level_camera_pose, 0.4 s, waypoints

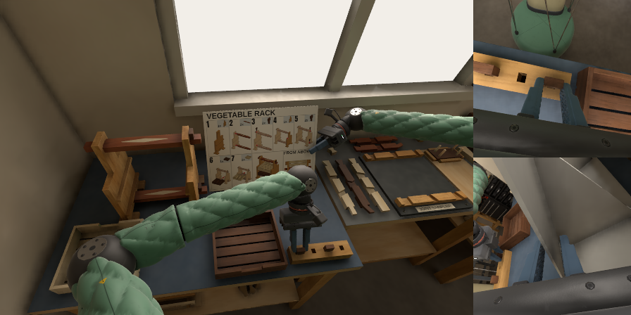R 299 589 617, -82 43 -37, -12 50 86, 24. L 204 660 270, 7 84 -54, -99 1 -11, 25. Camera 711, 2 72 69, 100 -2 0
R575647404418543463488550586024 L551665317507584446401501489025

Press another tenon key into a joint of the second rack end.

R577646405418543463488550586040 L551663317507584446401501489000
